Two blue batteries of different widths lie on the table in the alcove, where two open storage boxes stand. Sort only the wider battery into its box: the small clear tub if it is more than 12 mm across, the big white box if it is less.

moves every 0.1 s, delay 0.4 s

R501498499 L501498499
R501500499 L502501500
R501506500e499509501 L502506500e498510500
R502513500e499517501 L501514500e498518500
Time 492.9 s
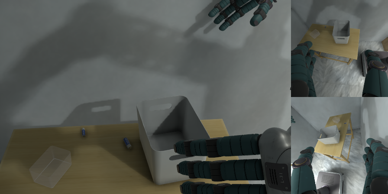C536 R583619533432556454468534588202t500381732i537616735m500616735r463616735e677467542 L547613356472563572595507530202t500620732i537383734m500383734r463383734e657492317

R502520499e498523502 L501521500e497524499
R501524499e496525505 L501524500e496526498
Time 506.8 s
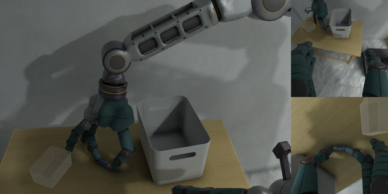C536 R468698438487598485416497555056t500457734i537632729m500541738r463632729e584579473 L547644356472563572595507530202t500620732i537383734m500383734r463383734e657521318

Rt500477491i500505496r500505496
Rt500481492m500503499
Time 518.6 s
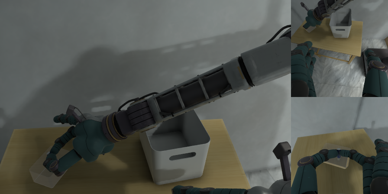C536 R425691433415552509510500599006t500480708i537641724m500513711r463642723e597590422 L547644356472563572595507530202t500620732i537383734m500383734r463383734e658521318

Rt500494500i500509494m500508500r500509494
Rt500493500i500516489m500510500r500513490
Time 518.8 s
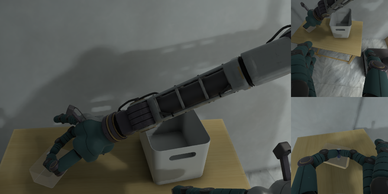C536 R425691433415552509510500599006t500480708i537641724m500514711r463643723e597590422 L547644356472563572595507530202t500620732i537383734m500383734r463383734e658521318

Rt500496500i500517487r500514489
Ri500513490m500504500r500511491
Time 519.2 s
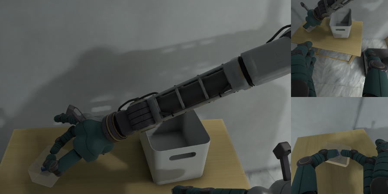C536 R425691433415552509510500599014t500476708i537646721m500518711r463649718e597590422 L547644356472563572595507530202t500620732i537383734m500383734r463383734e658521318

R502492501
R502485501r500501499
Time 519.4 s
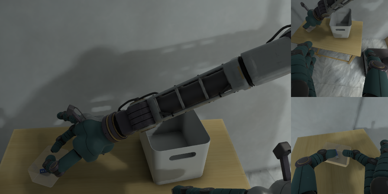C536 R425691433415552509510500599022t500473708i537657713m500524711r463658711e597590422 L547644356472563572595507530202t500620732i537383734m500383734r463383734e658521318

R505475500
R510470500
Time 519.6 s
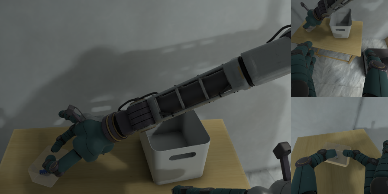C536 R425691433415552509510500599022t500473708i537662708m500524711r463662708e597590422 L547644356472563572595507530202t500620732i537383734m500383734r463383734e658521318

R516464499i500501500r500503497
R523463498
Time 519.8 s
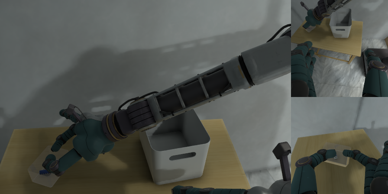C536 R425689433415552509510500599023t500473708i537664707m500524711r463664707e597590422 L547644356472563572595507530202t500620732i537383734m500383734r463383734e658521318

R528466497
R529472497e518469485
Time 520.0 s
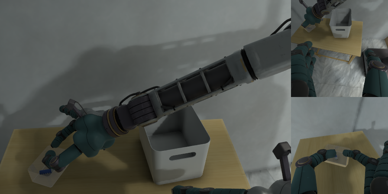C536 R426684433415552508510500600023t500473708i537664707m500524711r463661709e598585421 L547644356472563572595507530202t500620732i537383734m500383734r463383734e658521318

R527479498e518477485
R525483498e515482487
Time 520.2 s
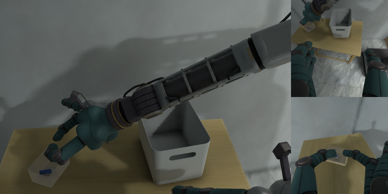C536 R430676433415552508510500600023t500473708i537665706m500524711r463661710e600577419 L547644356472563572595507530202t500620732i537383734m500383734r463383734e658521318

R521486499e512487490
R517489499e509491493
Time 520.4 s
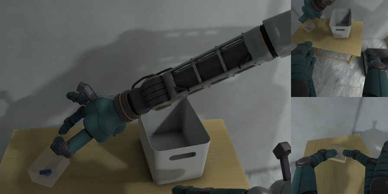C536 R436669432415552508509500600023t500473708i537663707m500524711r463661710e604568416 L547643356472563573595507530202t500620732i537383734m500383734r463383734e657521318

R511494501e503497497
Re499501500
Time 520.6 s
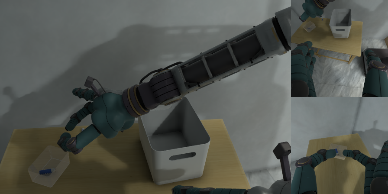C536 R441665431415552508510500600023t500473708i537663708m500524711r463661710e609561412 L547644356472563572595507530202t500620732i537383734m500383734r463383734e657521317

hold
hold
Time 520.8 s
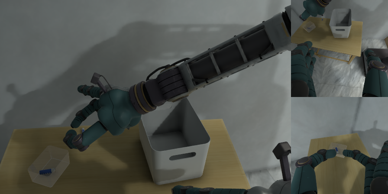C536 R445663431415552508510500600023t500473708i537663708m500524711r463661710e612557410 L547644356472563572595507530202t500620732i537383734m500383734r463383734e657521317

hold
hold
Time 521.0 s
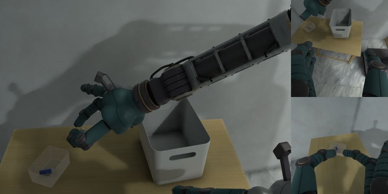C536 R447662431415552508510500600023t500473708i537663708m500524711r463661710e614555408 L547643356472563572595507530202t500620732i537383734m500383734r463383734e657521318

R501498501
hold
